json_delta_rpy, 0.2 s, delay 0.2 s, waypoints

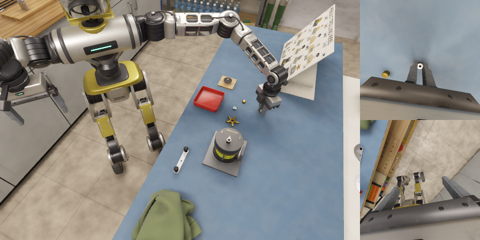R 344 -211 309, 0 0 -100, 0 -100 0, 110. L 395 595 14, 0 0 -100, 100 -5 0, 13. Base. Camera 862 25 793, -57 21 -79, 36 93 -2

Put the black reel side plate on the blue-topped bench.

{"right": {"position": {"x": 0.2, "y": 0.1, "z": 0.2}}, "left": {"position": {"x": 0.0, "y": 0.0, "z": 3.5}, "rotation": {"roll": 0.0, "pitch": 0.0, "yaw": 0.8}, "grip": 0.25}, "base": {"forward": 0.1, "left": -0.1, "turn_left": 0.0}}
